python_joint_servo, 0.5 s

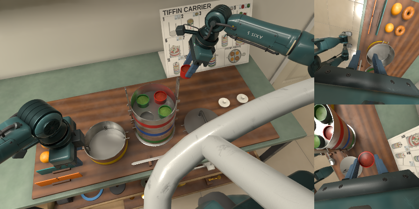R joints 94 38 -93 75 -76 76 -37, 579 -178 202, 10 29 -95, 95 -30 1, 44. L joints 122 56 -124 118 103 -76 -42, 397 247 195, 0 -1 -100, 99 -12 0, 36. Torso joints 455. Base. Camera 129 99 748, 52 -18 -83, -35 -94 -2
right.servo_j([1.647, 0.656, -1.631, 1.303, -1.329, 1.319, -0.643])
right.gripper.move(0.044)
left.servo_j([2.135, 0.981, -2.169, 2.062, 1.792, -1.323, -0.732])
left.gripper.move(0.036)
torso.move(0.455)
base.move(0.000, 0.000, 0.000)

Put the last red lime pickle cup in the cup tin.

right.servo_j([1.696, 0.408, -1.542, 1.233, -1.233, 1.501, -0.959])
right.gripper.move(0.036)
